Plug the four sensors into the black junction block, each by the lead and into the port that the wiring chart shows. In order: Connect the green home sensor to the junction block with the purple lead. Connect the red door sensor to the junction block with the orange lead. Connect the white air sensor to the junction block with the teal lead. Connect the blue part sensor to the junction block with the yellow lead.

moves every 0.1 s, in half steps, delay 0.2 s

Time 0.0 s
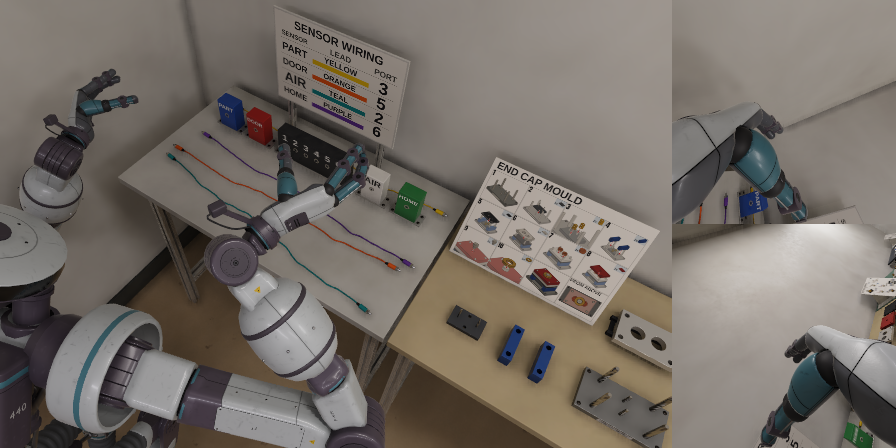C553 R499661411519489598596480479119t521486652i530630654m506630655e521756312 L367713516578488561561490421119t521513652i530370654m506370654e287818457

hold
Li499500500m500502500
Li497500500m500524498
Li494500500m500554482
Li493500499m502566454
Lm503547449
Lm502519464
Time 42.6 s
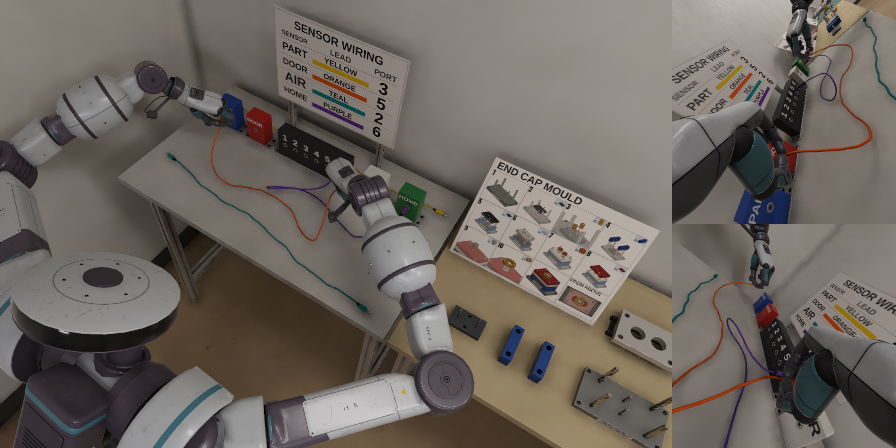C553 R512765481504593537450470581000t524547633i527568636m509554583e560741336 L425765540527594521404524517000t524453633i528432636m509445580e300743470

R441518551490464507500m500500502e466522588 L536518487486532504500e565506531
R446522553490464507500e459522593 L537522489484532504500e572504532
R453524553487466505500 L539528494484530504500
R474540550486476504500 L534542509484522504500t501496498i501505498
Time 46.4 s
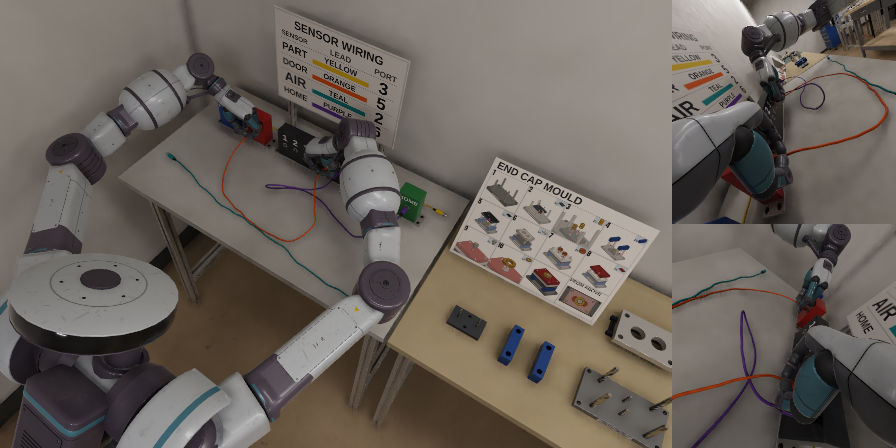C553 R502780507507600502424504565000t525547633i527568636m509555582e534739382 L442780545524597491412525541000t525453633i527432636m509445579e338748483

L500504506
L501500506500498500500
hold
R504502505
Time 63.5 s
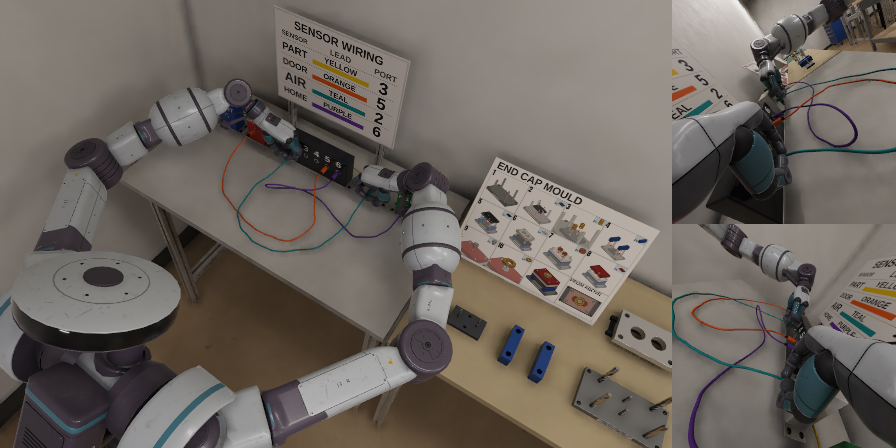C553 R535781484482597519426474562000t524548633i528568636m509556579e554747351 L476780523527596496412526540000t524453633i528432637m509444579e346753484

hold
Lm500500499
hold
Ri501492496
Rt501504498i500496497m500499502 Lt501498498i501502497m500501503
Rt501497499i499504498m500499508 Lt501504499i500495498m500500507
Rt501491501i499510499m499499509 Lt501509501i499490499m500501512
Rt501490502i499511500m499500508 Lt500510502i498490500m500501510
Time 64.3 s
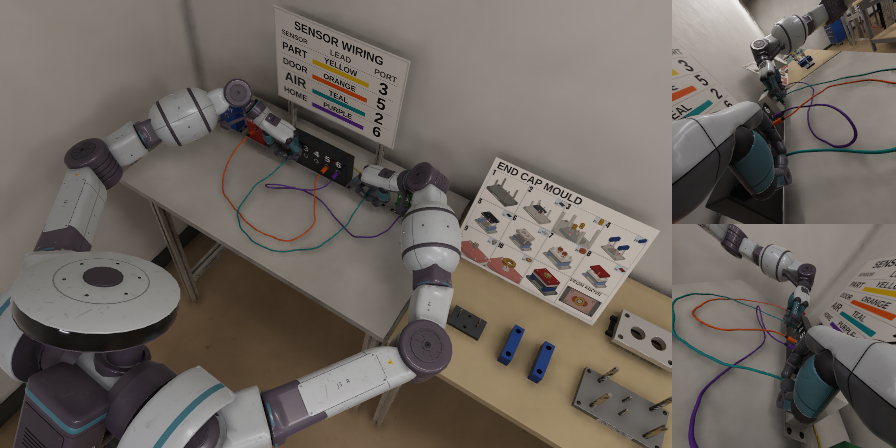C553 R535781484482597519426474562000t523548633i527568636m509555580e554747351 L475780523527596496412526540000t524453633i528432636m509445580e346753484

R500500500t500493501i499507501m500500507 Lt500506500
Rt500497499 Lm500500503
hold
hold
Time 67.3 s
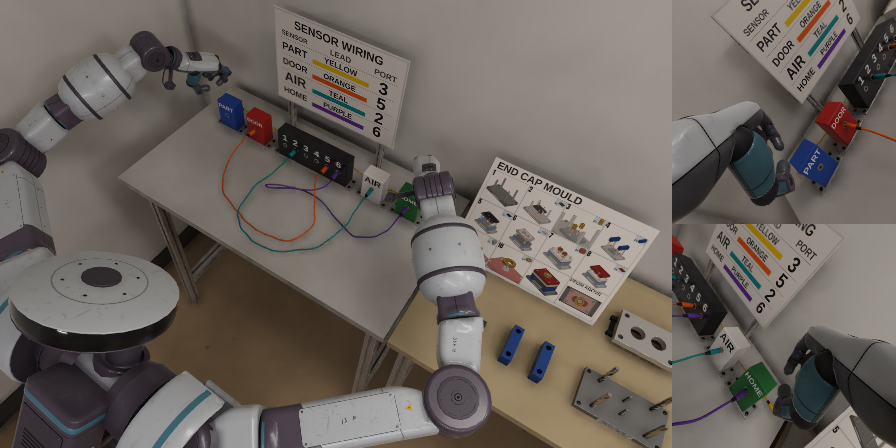C553 R573749468519596520515477596008t524538633i526579636m509554593e561718321 L413749572506596528418521447008t524462633i526421635m509446593e309734474

R576496557475526513500e461474619 L543494580476472510500
R571490555477526512500e452472627 L543490575476474510500
R559500547481524510500e450484617 L535502563481478510500
R549520540483518507500 L533520553486482508500
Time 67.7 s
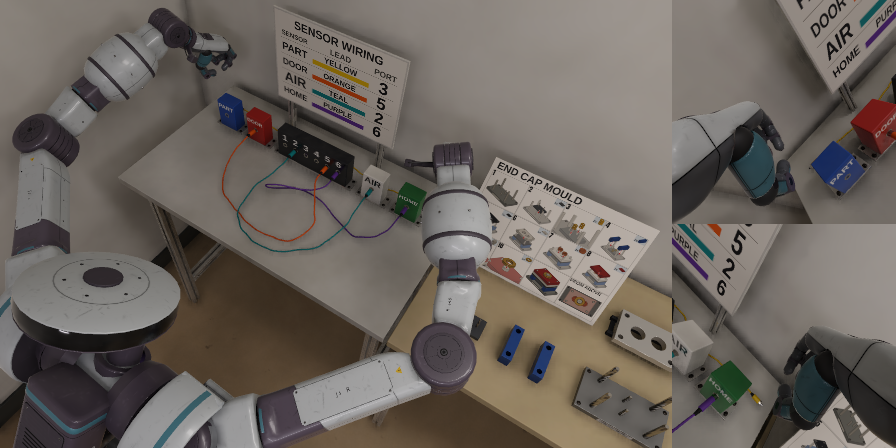C553 R589749478511599501535495593008t524538633i526579636m509554593e554713344 L418748589495599511430505429008t524462633i526421635m509446593e337726482

R546536537487514505500 L529534548488486507500
R532556530491510504500 L524554536492490506500
R518576521 L518574521
R509580511 L507578512
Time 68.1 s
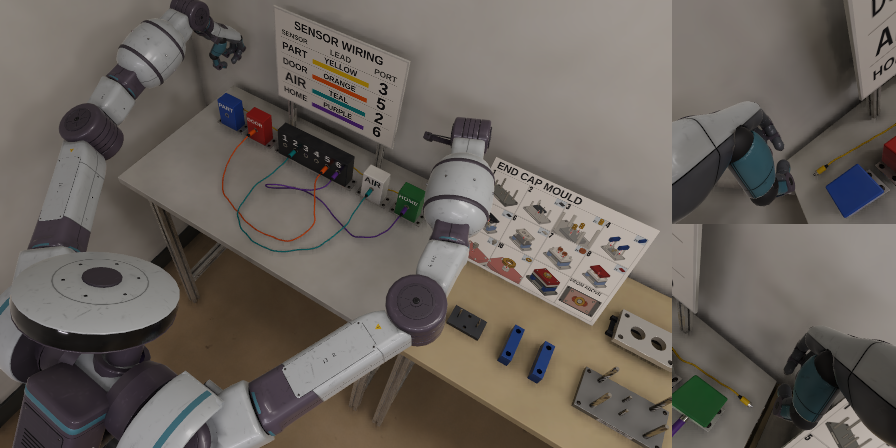C553 R599752485503599490547508588008t524538633i526579636m509554593e545715364 L423753599490599498439492421008t524462633i526421635m509446593e364723483

R501562508e506526498 L505564507
R500536504 L505538502
R500516500
R500502500 L502500499
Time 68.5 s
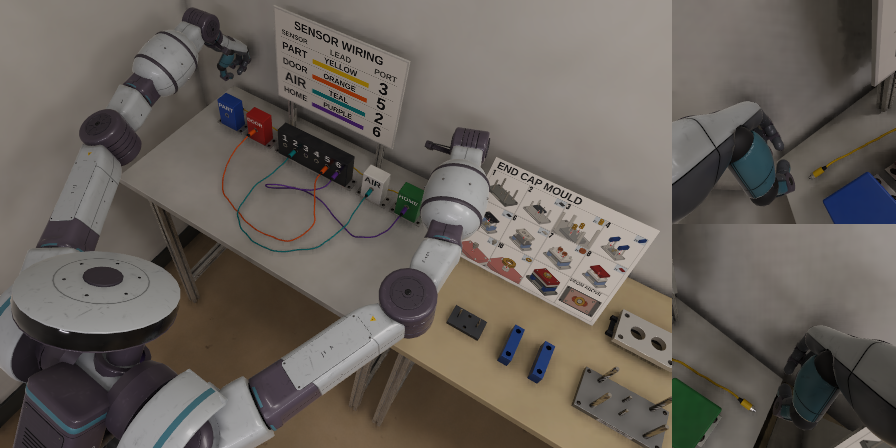C553 R601767487503599488548509587008t524538633i526579636m509554593e545721365 L425767602489599498440491420008t524462633i526421635m509446593e364730484

hold
hold
R494512501502500499500 L499512498499502498500
R488526497504500500500 L500528496500506496500
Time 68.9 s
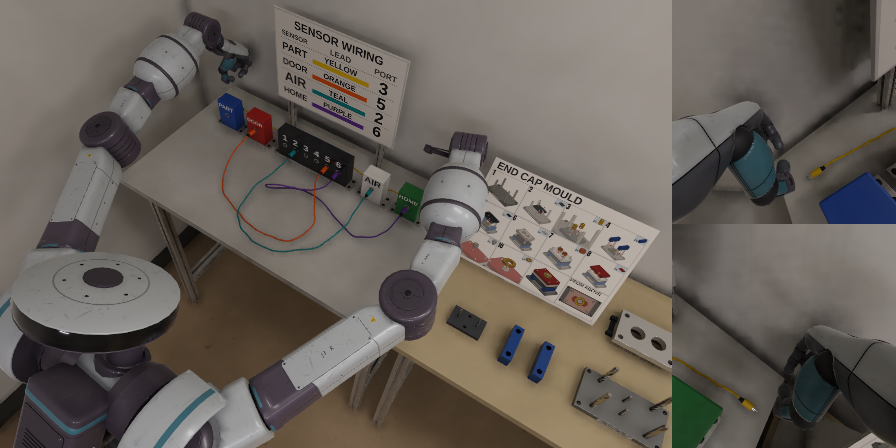C553 R601768487503599489548508587008t524538633i526579636m509554593e545721365 L425768601489599498440492420008t524462633i526421635m509446593e364730484

R479546492507500501500 L501546491501508491500e452528501
R474558489512500502500 L503558486501510487500
R467568488512500502500 L504566483499512483500
R465572489513500501500 L504572483499514483500
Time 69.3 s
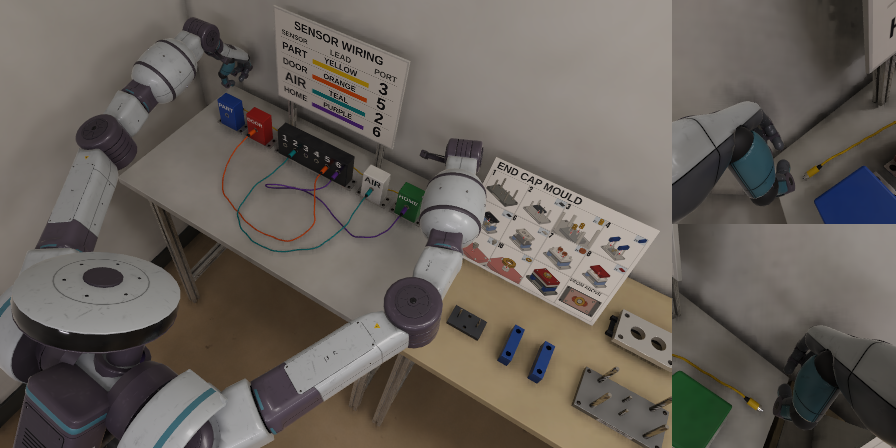C553 R598774487503600492548505588008t524538633i526579636m509554593e550725358 L426774600493600499437494423008t524462633i526421635m509446593e356735485

R468568492512500502500e522526456 L503566486500512485500
R475556491510500502500 L502556488501510487500
R484540494508500503500 L503540492500506489500
R494534496 L500534496
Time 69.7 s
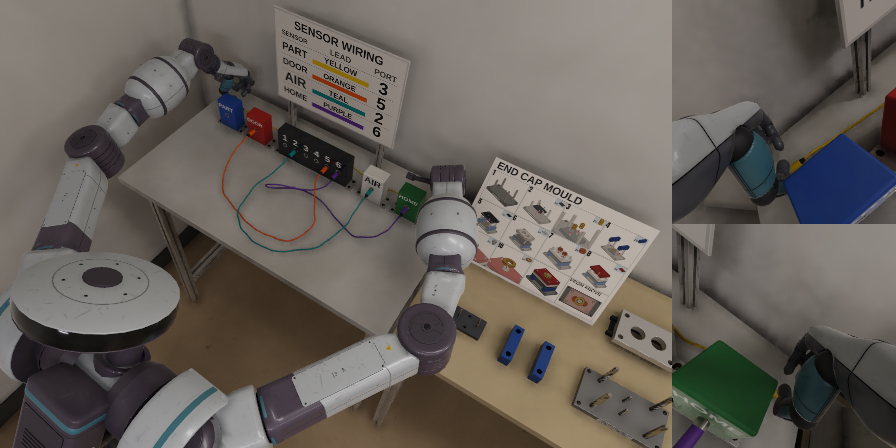C553 R591788485503600501548498588008t524538633i526579636m509554593e555730348 L427788597503600499430501429008t524462633i526421635m509446593e347745484

R500524500 L502524499
R501516502 L500518500
R500508500
Lt500500501
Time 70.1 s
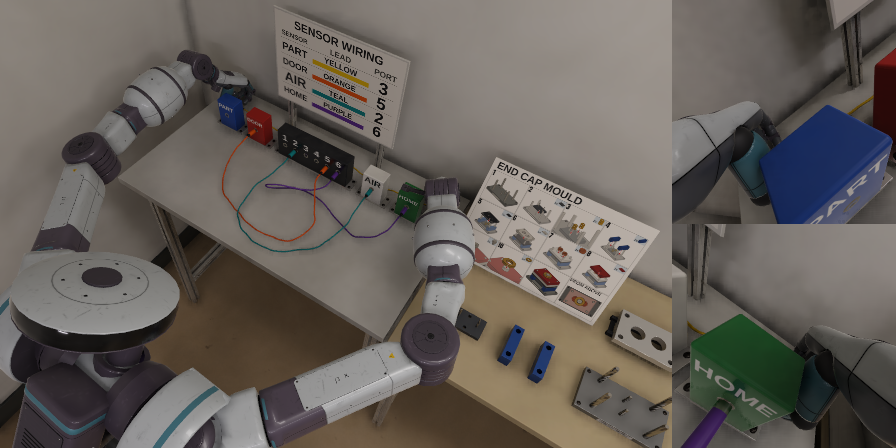C553 R590795484502600503548496588008t524538633i526579635m509554593e556734347 L427794596506600499429504430008t524462633i526421635m509446593e346749484

hold
L501506502
Lt499501501
Rt500502500 Li500501500
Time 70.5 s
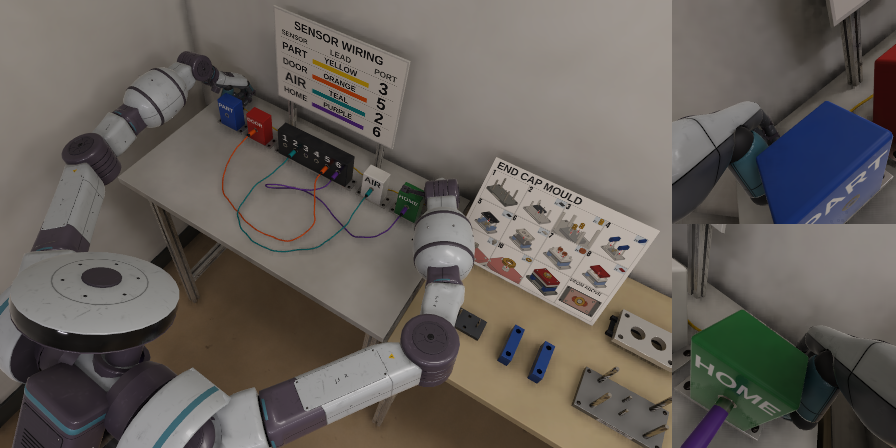C553 R590795484502600504548496588008t524538633i526579635m509554593e556734347 L427794596506600499429504430007t524461633i526421635m509446593e346749484

Rt500505500i501496500 Lt500497500i501504500
Rt500506500i501495500 Lt500496500i501505500
Li501505500
Ri500496500 Li500505501
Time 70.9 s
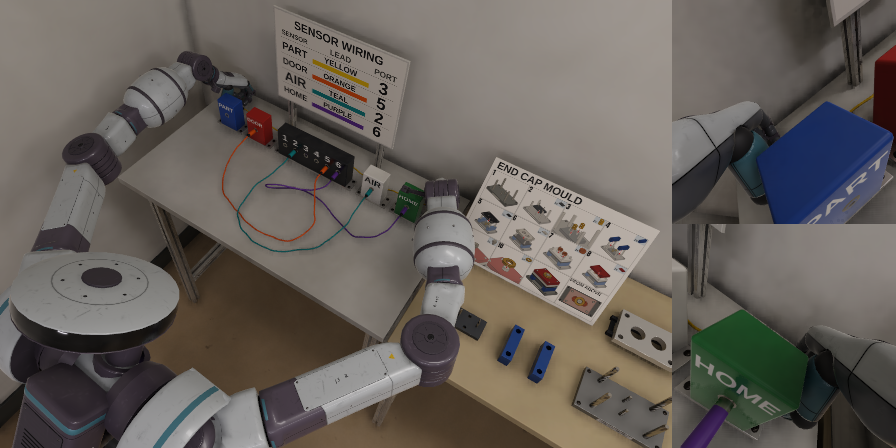C553 R590795484502600503548496588004t524541633i527577635m509554593e556734347 L427794596506600499429504430005t524460633i527423635m509446593e346749484

Rt500502501i500496501 Lt500498501i500504501
Ri500496501 Lt500502500i499500500
Rt500503500i501496500 Lt500499499i500501499m500500498
Rt500504500i501495500 Lt501496497i501504497m500501496
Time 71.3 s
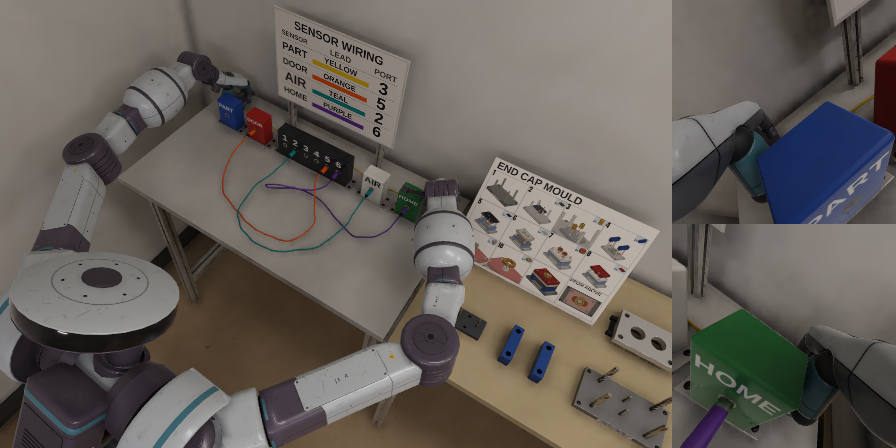C553 R590795484502600503548496588000t524544633i527571635m509554593e556734347 L427794596506600499429504430001t524458633i527428636m509446593e347749484

Rt500500499i499500500 Lt501495498
Rt500502499i500498499m500500499 Lt501494498i501506498m500500496
Rt501506497i501495497m500499496 Lm500500496
Rt501508497i501493497 Lm500500496
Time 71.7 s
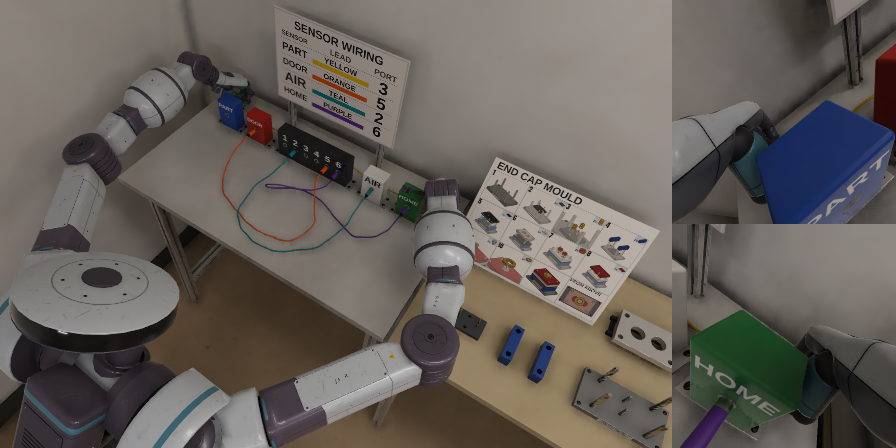C553 R589795484502600503548496588000t524545633i527568635m509554593e556734347 L427795596506600499429504430000t524457632i527429634m509446589e346749484

R501502502m500500496 L502498504t501494499m500500496
R499500503m500500496 L503492507m500500496
Rm500500496 L508492514502496504500
R498498501t501506497m500500496 L511494517504492505500t500494497i501507497m500500496
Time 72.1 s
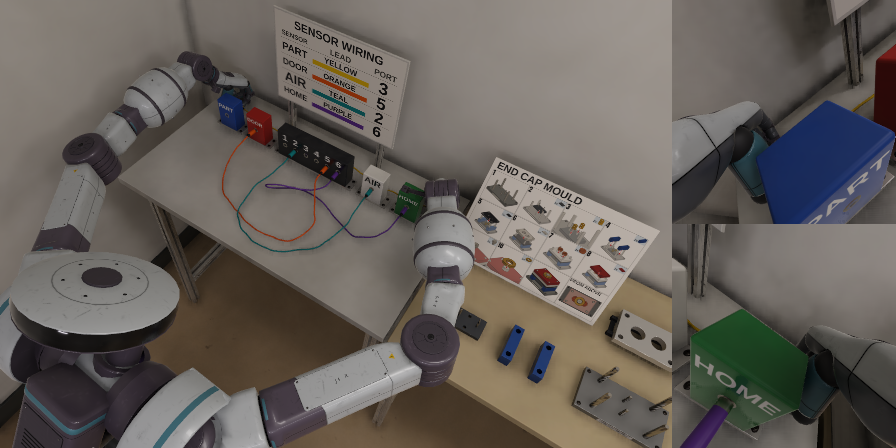C553 R590795484502600503548496588000t524547633i528567635m509554588e556734347 L427794597506600499429504430000t524457632i527429635m509446584e348749484

R498496501t501504498i501496498m500500496 L513498516506490504500
R498494501t500503499i500497499m500500496 L510500513506490504500
R498494501m500501497 L507504510504490505500m500498499
R498496501 L505506507504492505500
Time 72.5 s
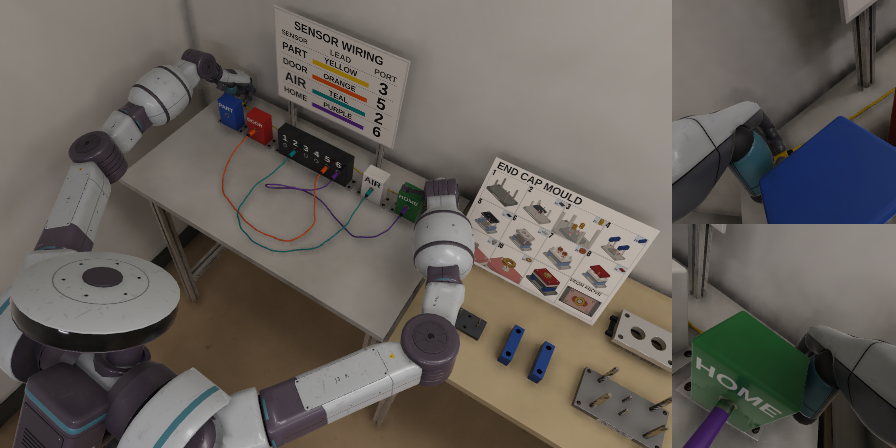C553 R589794485502600503548496588000t524547633i528567635m509554583e556733347 L429793600504600502432504426000t523457632i527430635m509446580e352747484

Rm500501500 L503506503
hold
R500498500 L498502501t502493498
hold
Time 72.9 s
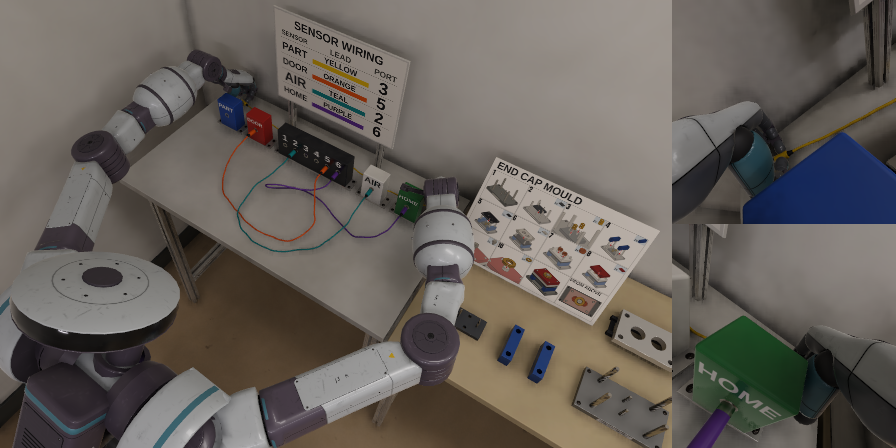C553 R589794485502600503548496588000t524546633i527568636m509555581e556733347 L430794601501600504436504423000t523457632i527430635m509444579e352747485

hold
hold
hold
L501504502
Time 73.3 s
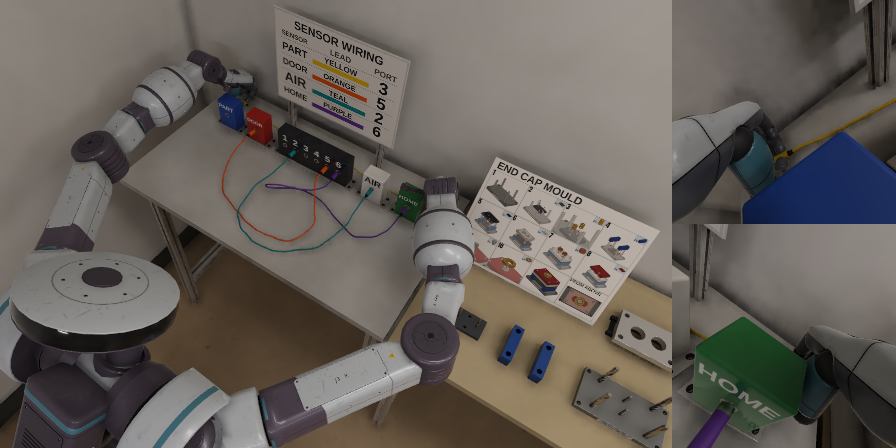C553 R589793485502600503548496588000t524546633i527568636m509555581e556733347 L430794601501600504436504424000t523457633i527430635m509444579e352747485

hold
hold
Lt502494498i501505498
Lt501497499i500502499
Lt500501500i500500501
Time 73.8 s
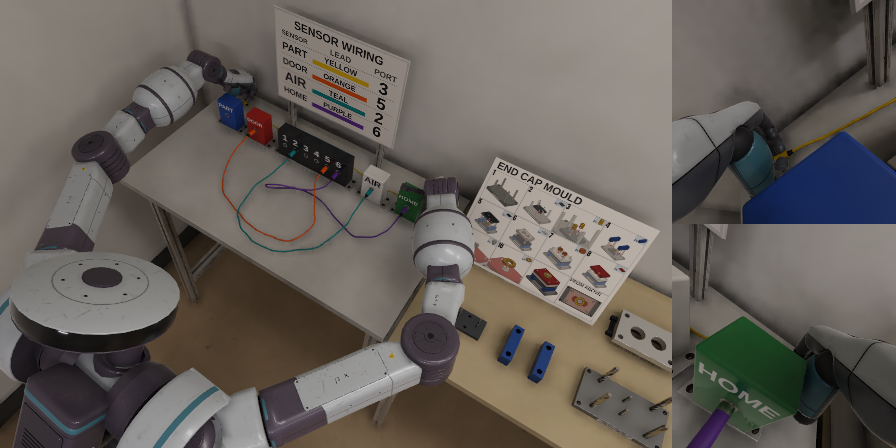C553 R589793485502600503548496588000t524546633i527568636m509555581e556733347 L430794601501600504436504424000t523457633i527430635m509444579e353747485

Li500499500
Lt500501500
Li500498500
Lt500502500i499498500
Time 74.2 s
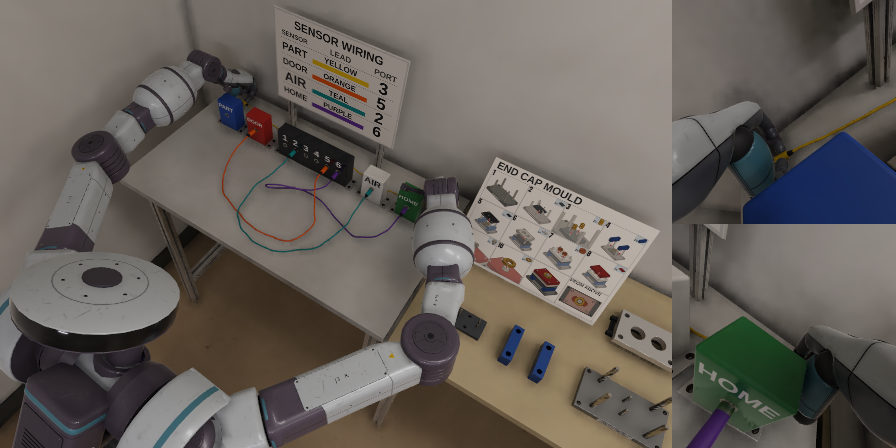C553 R589793485502600503548496588000t524546633i527568636m509555581e556733347 L430794601501600504436504424001t523458633i527429635m509444579e353747485

Lt501506500i499493500m500501502
Lt501507500i499491500m500501507
Lt501506501i499491501m500502509
Lt501504501i499494501m500501509
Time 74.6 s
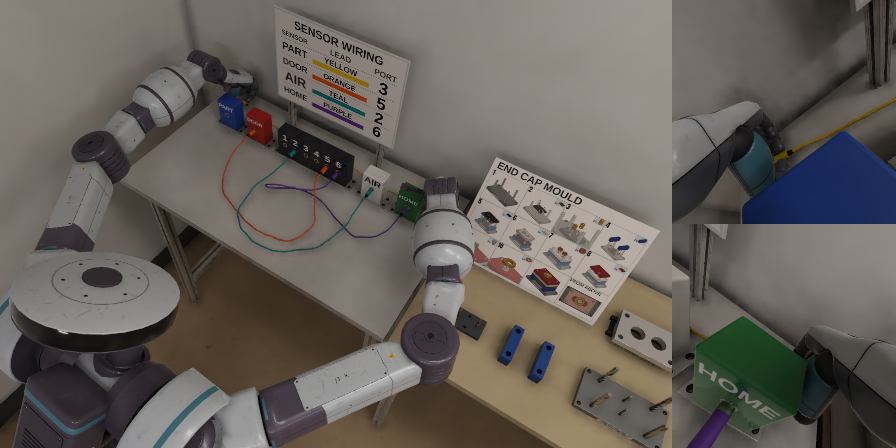C553 R589793485502600503548496588000t524546633i527568636m509555581e556733347 L430794601501600504436504424008t524463632i526423634m509445582e353747485

L505502496501498502500t500501501i499499501m500500508
L512504488i500501500e489494500
L515504485t500497499i500504499m500499500
L512506486t501494498i501506498m500501496
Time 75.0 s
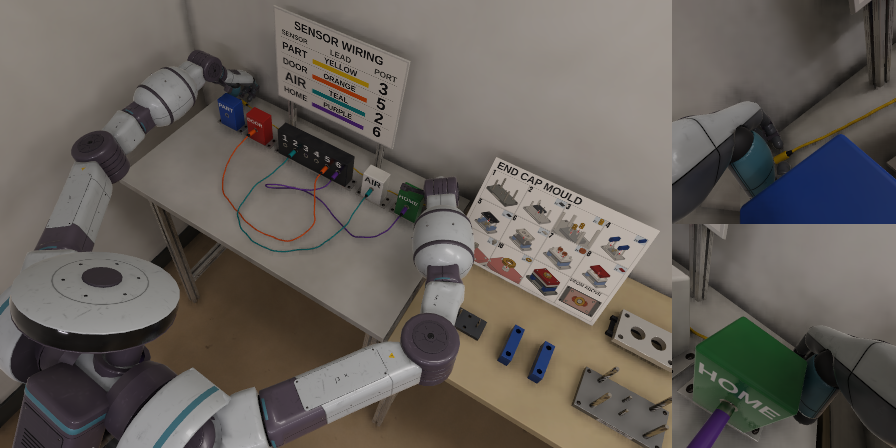C553 R589793485502600503548496588000t524546633i527568636m509555581e556733347 L431794600501600504436504423011t524465633i526419635m509446593e352747485

L509506492t501494498i501506498m500501496
Lm500500496
Lt500497500i500503500m500500496
Lm500500496
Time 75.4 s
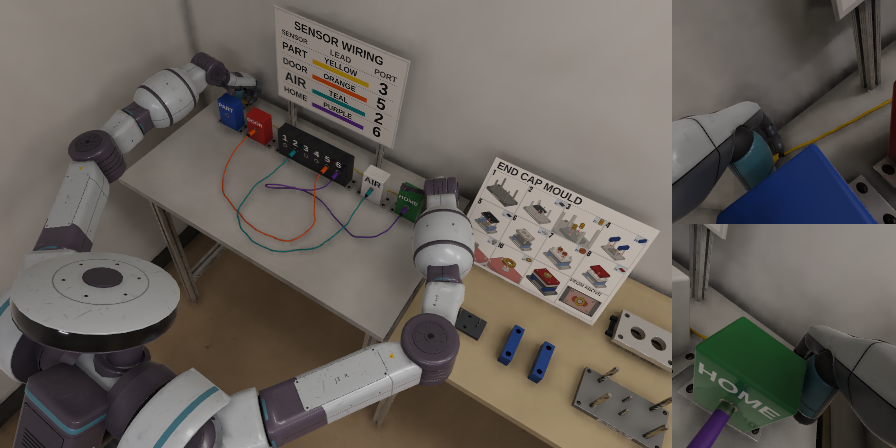C553 R589793485502600503548496588000t524546633i527568636m509555581e556733347 L433795598500600504436504423002t525459630i527426633m509446588e351747485

Lt500500501i500499501m500500496
Lt500498500i500502500m500500496
Lt500496500i500504500m500500496
L500500500m500499497
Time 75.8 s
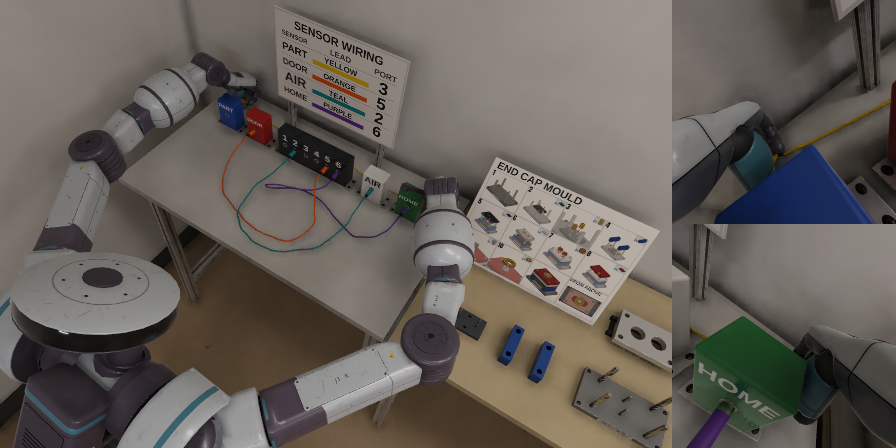C553 R589793485502600503548496588000t524546633i527568636m509555581e556733347 L433795598500600504436504423000t524457631i527427633m509446583e351747485

R500494500 L500494500t500496500i500503500m500499498
R498486501e499486503 L500488500i500503500m500498498
R498478501 L502478499t500499500i500501500
R496470502 L502468499t500500501m500499500
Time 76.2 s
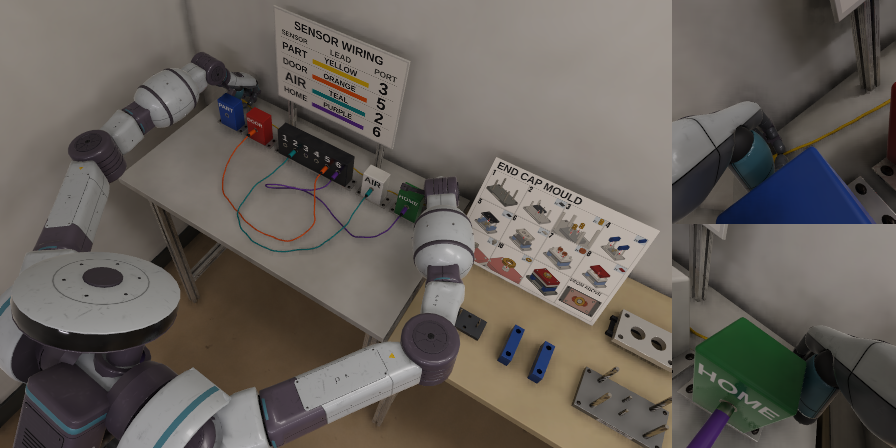C553 R589792485502600503548496588000t524546633i527568636m509555581e556732347 L433794599500600504436504423000t524454631i527430634m509445579e350746485

R496462502 L504460498t500499500i500501500m500500502
R496462502 L504462498m500501502
R498476501 L502478499m500501502
Li500502500
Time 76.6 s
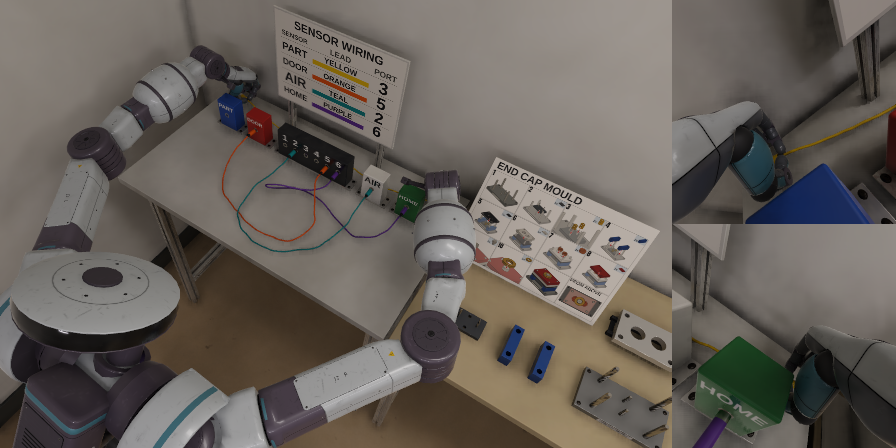C553 R588785485502600503548496588000t524546633i527568636m509555581e556729347 L434787598500600505436504423000t524454632i527430634m509444580e351743485

hold
hold
Lt500498500
L499498498
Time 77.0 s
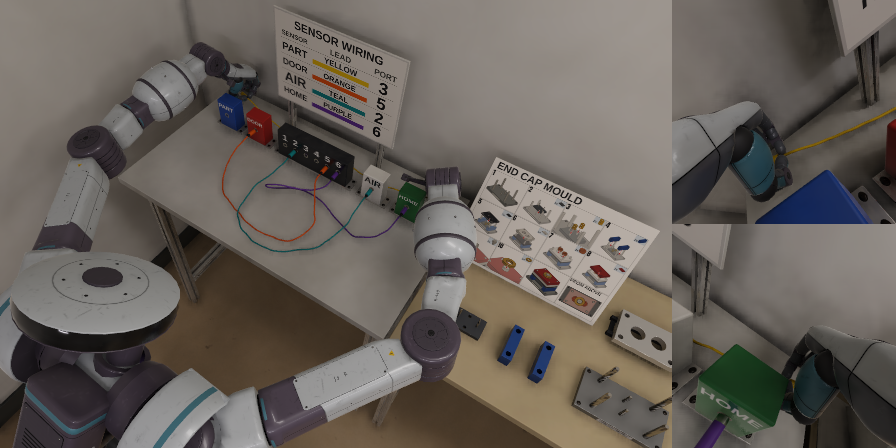C553 R588784485502600503548496588000t524546633i527568636m509555581e555729347 L434786598500600504436504423000t524454632i527431635m509445581e351743485

L501496497i500502499
Lt501497499
hold
hold
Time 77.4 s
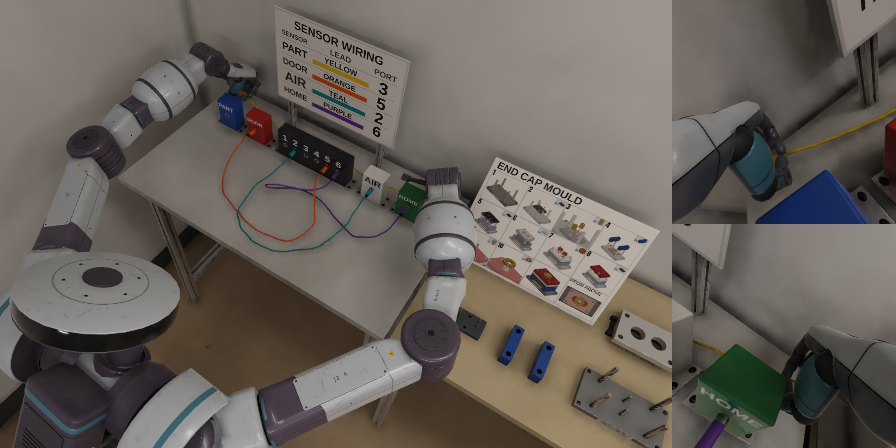C553 R588784485502600503548496588000t524546633i527568636m509555581e555729347 L434785598500600504436504423000t524454633i527431635m509445581e351743485

R500476500 L500476500
R500448500499502498500e496472500 L497448499
R498416501502502495500i501496498e496460500 L491418493506496498500
R493402503505504491500i501497498e496452495 L479406487512492497500e448462494
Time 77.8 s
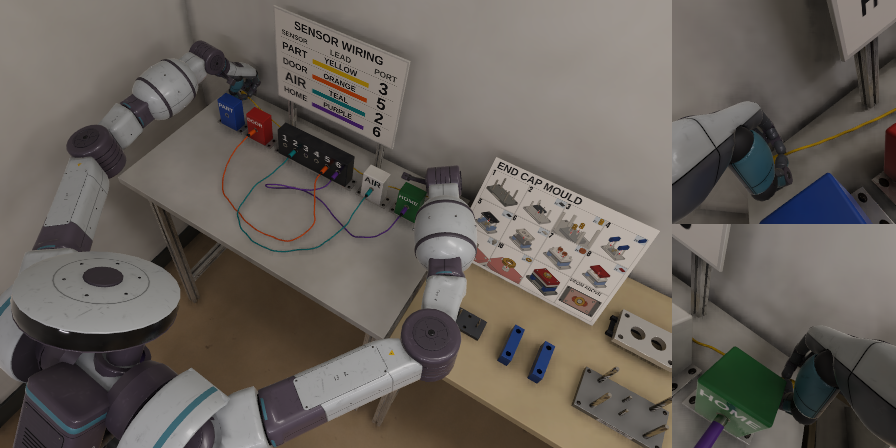C553 R588780485502600503549496587000t524546633i527568636m509555581e555727347 L434781598500600504436504423000t524453633i527431635m509445581e351741485

R487400505512508482500m500500501e498452486 L467400479522488495500e413466489
R481404510518512475500e499454477 L460398473527486491500i500503499e397474483
R478408500520510474500t501505498i501496498m500500499e502458469 L459402470526486489500t500497499m500500499e402480479
R476402490520508476500i501495498e504458459 L465400469524490490500t501496498i501504498m500499498e420480480
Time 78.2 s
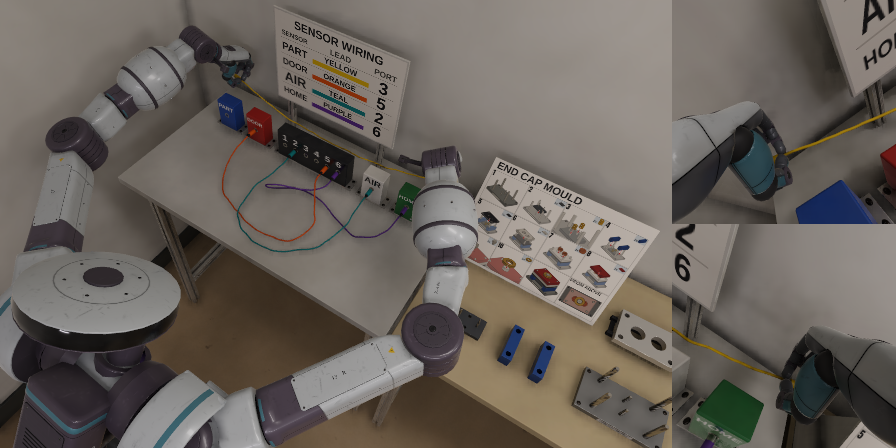C553 R587760487514598510552484584000t524547633i528568635m509555582e555717344 L428761595503598518443517420000t524453633i527431635m509445581e335734483

R470412465519504483500t501506497i501494497m500501498e511466439 L467410458519496490500t501495498i501505498e420486475
R459432439515502489500t501506497e517478423 L462424440516498491500i501504498e411492470
R448458418508500494500t501507496i501493496m500500499e520490409 L450452423510500493500t500497499i500503499m500501501
R438478411505498496500m500500499e518496410 L444474413505502496500m500501503
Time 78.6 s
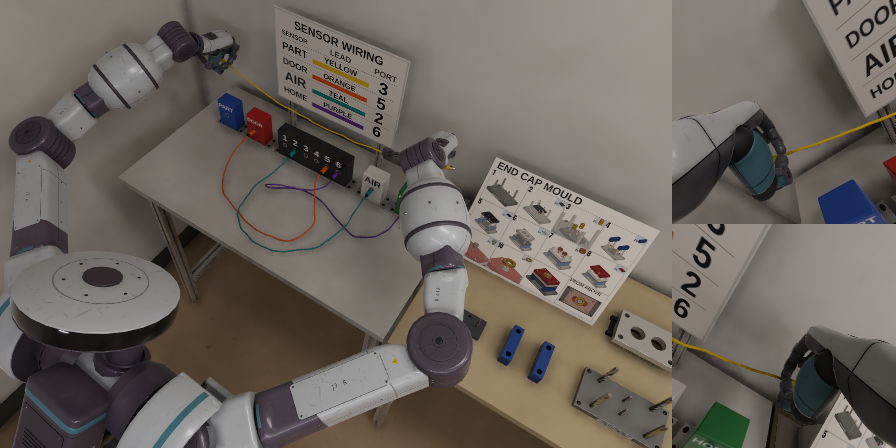C553 R581742481527594522552466579000t524547633i528567635m509556580e557710333 L421742587509594533449533421000t524453632i528432635m509444580e318731478

R434494411503496497500t501507497e515502413 L438492409503502497500m500501504
R428502422503492497500e512506421 L443498411504504498500m500500504
R423510457505482496500t501504498i500496498m500500501e509512444 L456508427507516501500
R420520495506472493500t501503499i500497499m500499503e507518475 L474518448512526503500
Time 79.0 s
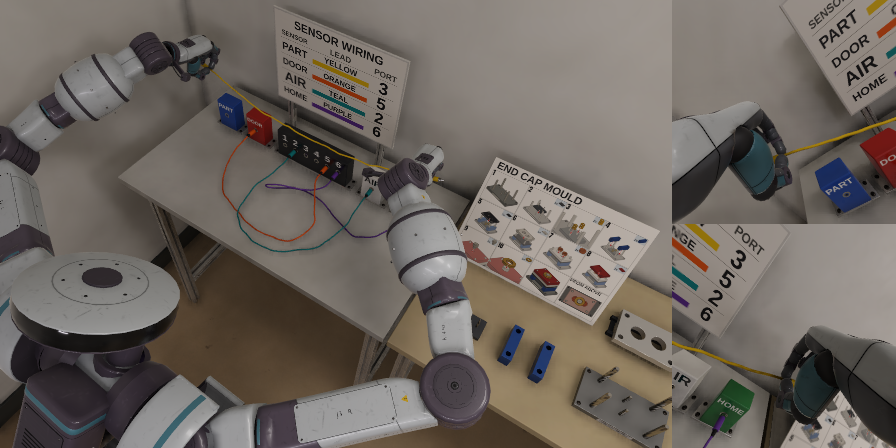C553 R567739464530591528548460578000t524547633i528567635m509556579e560710314 L409738568512591539449539423000t524453633i527431635m509445584e297733468

R420532527505464491500m500499504e504518500 L490530472515532505500
R425534538505462491500 L499534487516534506500
R428534539505462491500m500500503 L503534492514534507500
R427530538508462492500 L503530492516534506500
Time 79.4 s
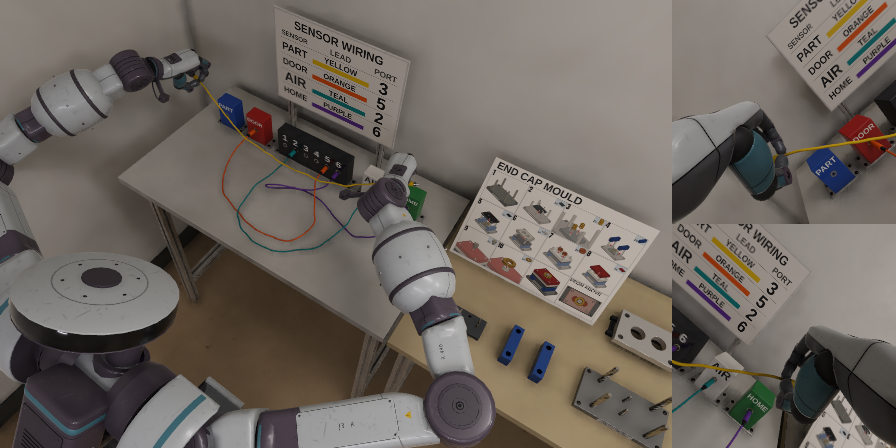C553 R551743466529588538527454585000t524547633i528568636m509555583e561714312 L406742561517587546434545440000t524453633i527431635m509445585e286736461

R427530538508462492500e502516519 L502528490516534506500
R428530539508462492500e499512524 L501530491516536506500
R427530542507462491500e499512529 L501530493515536505500
R428532541507462491500e499516533 L499532494517534504500
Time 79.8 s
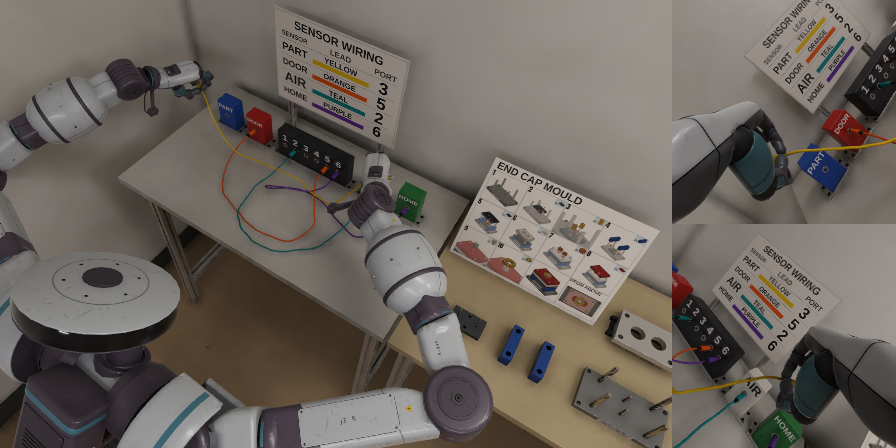C553 R535749474523584549501449586000t524547633i528568636m509555585e561717316 L407747558524583551419546463000t524453633i527431635m509445585e283738458

R427530542504462494500e495502539 L501532493515534505500
R425532543500462496500e489482546 L501532493511534506500
R424532545493462499500 L502532495504534509500
R426530545487464499500 L505532496497534512500
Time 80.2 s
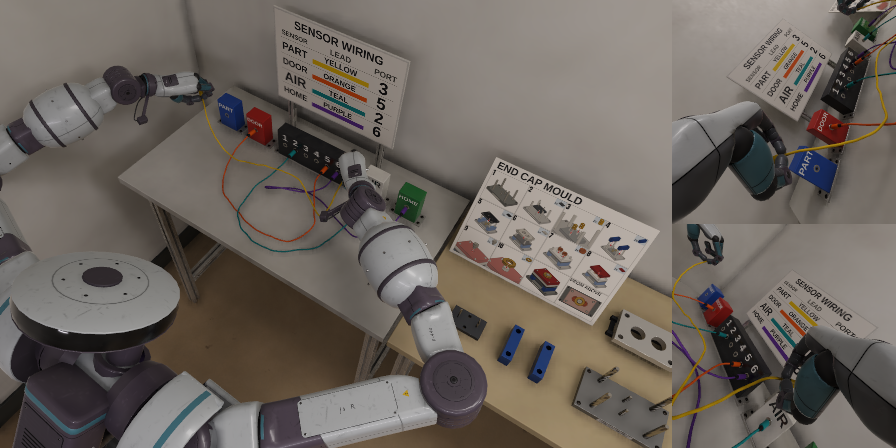C553 R520754483514581557476447582000t524547633i528568636m509555585e560717325 L408753556534578552412545489000t524453633i527431635m509445585e281739457

R442520538487472501500 L503526497494530511500
R458514529489480500500e457418553 L503520497493522509500
R468512522492482501500e473464544 L503514497494518507500
R466512521492482501500 L507514495494518507500
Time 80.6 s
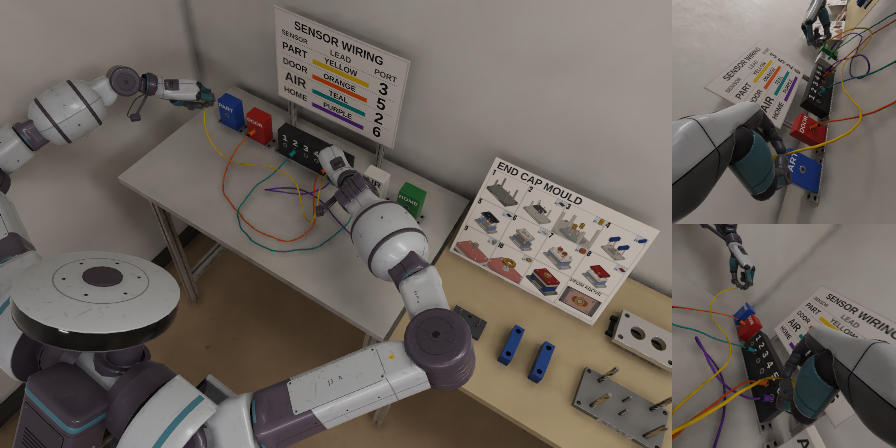C553 R507760491503586551459454579000t524547633i528568636m509555585e552701337 L408759555537582543408539506000t524453633i527431635m509445585e285741460

R453522528487478501500 L505522496493522509500
R441526536485472500500 L507526495492526512500m500500499
R431528542486468502500e492596577 L507532497491530515500m500500498e542500528
R427528544484466503500m500500499e477580588 L505532496491532515500e552498535
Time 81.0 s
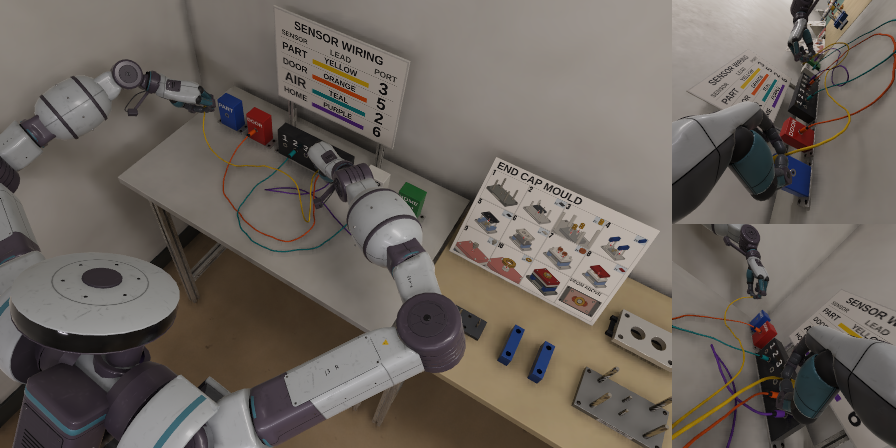C553 R497763496496590544447461575000t524547633i528568636m509555585e552712348 L409763553538586534408533519000t524453633i527431635m509445584e290742464

R426530546483466501500e463568596 L507534495489534515500e559498536
R432536549483466501500e450558602 L509538496487534516500
R456544549484474503500 L515546511487526514500m500500501
R485554546482486503500m500500501 L521554524485514511500
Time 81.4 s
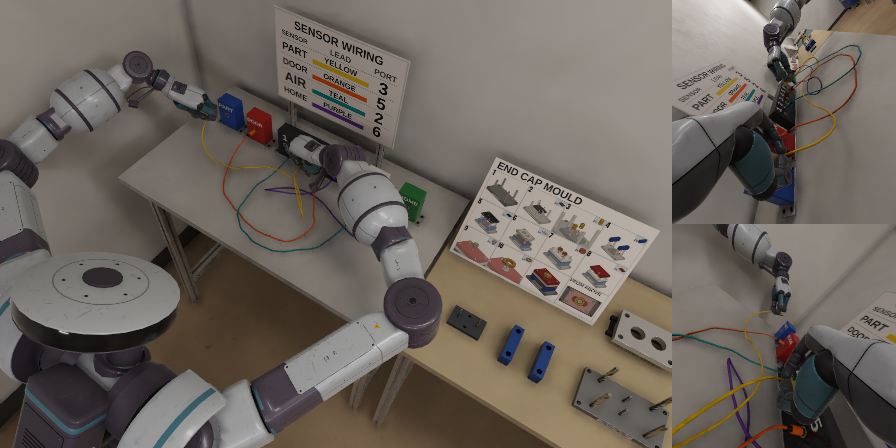C553 R482770505486594531430469564000t524547633i528568636m509555584e545726367 L410771552535592519412526539000t524453633i527431635m509445583e301742471

R507554536486494502500 L521556528486506508500m500500502
R512540528490498502500 L519542524491502504500
R511522515 L510522513494500502500
L503506503
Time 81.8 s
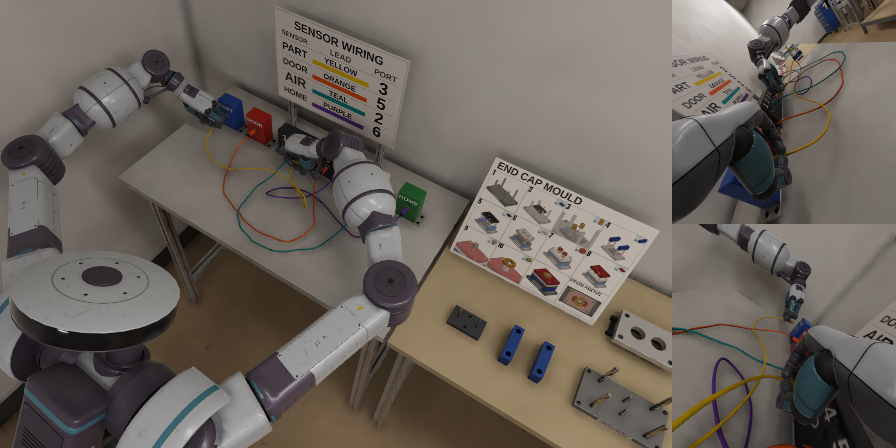C553 R481780513482596519426474562000t524547633i528568636m509555585e537734379 L414781556532595507414526543000t524453633i527431635m509445585e315745477

R502498499499502498500 L498498501m500500499
Lm500500498
hold
Rm500500499 Lm500500498
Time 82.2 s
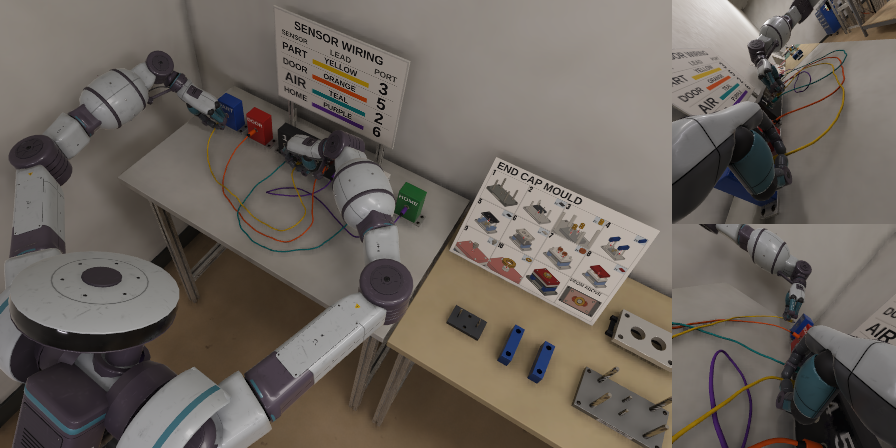C553 R482781513482597518426475563000t524547633i528568636m509555585e536735380 L414782557531595507413526543000t524453633i527431635m509445584e316745477

R500500500m500500498
hold
R500498500 L501498502494502502500
Rm500500499 L502498506487504505500
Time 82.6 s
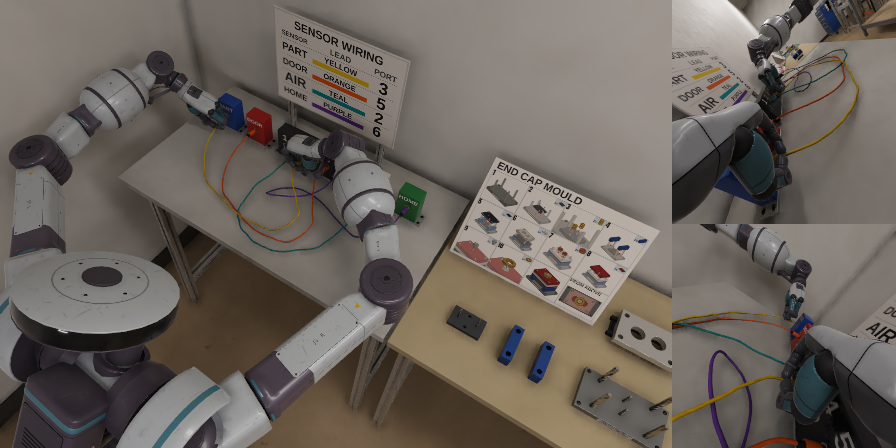C553 R482781513482597518426475563000t524547633i528568636m509555583e536735380 L415782557531595507413526543000t524453633i527431635m509445582e316745477

R503500503 L506498508484504509500
R507502506 L507498510484504509500
R505500507 L506496508486504508500
R503498507 L506496508490502507500
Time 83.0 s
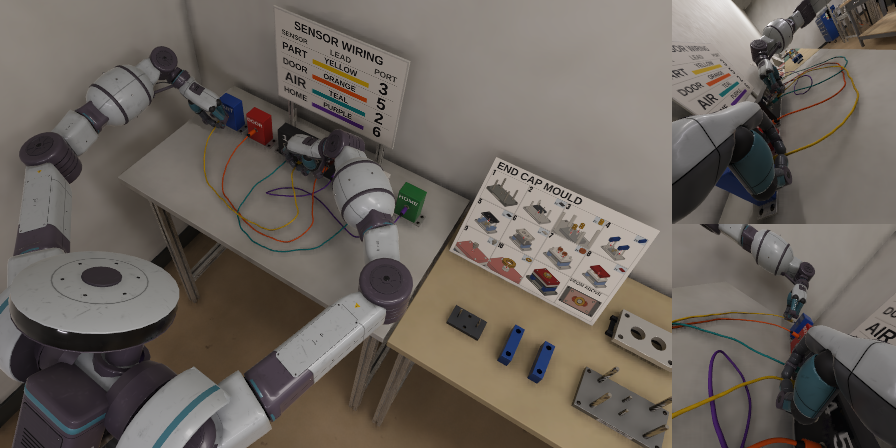C553 R482781514483597518426475563000t524547633i528568636m509555582e536735381 L415782558527596497413526542000t524453633i527431635m509445582e325745480

R504498509502500499500 L506498508495502504500
R506498508e497494503 L506500508
R506500508 L507498510
R507498512 L507496510
